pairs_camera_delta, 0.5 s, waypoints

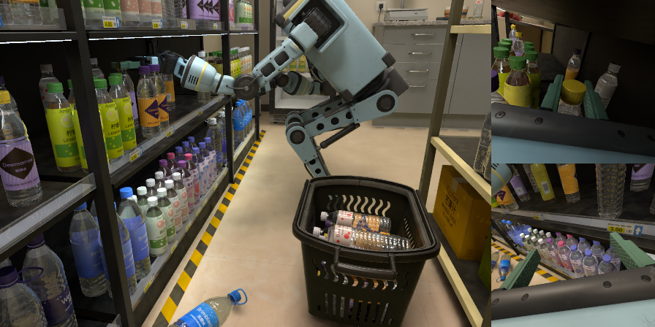R -12 -345 1680, -87 38 -30, -43 -31 85, 110. L -417 -322 1144, -60 28 -75, -80 -19 56, 31. Base. Camera 843, -2 -93 -35

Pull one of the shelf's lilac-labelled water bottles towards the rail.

R: position x=+0 y=+0 z=+0 | L: position x=+105 y=-60 z=+148 rotation rx=-0.3 ry=-1.8 rz=-0.7 grip=-31 | base forward=+0 left=+0 turn_left=+0.0
